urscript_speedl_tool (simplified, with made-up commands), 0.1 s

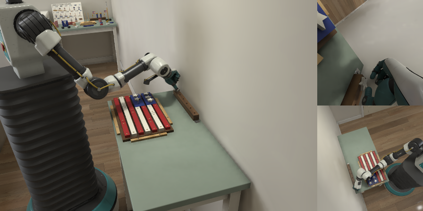R 77 612 1281, 58 81 7, -11 0 99, 11, tips 18 28 106, 18 65 108, 6 44 74, -10 40 66, -21 39 59. Base. Camera 663, -2 49 87, 100 4 0

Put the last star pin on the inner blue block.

speedl(in_tool([0.022, 0.005, 0.020, 0.00, -0.04, 0.00]), a=5)
rq_move(225)
set_thumb([0.000, 0.000, 0.000])
set_index([0.000, 0.000, 0.000])
set_middle([0.000, 0.000, 0.000])
set_ring([0.000, 0.000, 0.000])
set_little([0.000, 0.000, 0.000])
set_base([0.000, 0.000, 0.00])
